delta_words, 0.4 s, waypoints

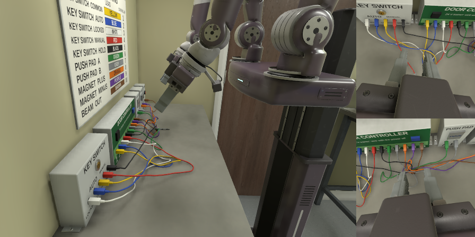R -56 172 919, -57 81 -10, -13 3 99, 31. L -38 170 546, -56 82 10, 17 0 98, 31. Base. Camera 419, 1 36 93, 100 -4 0

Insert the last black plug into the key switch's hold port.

R right 49 up 31 away 103 ccw 1 close 1 L right 0 tipaway 0 B500500500
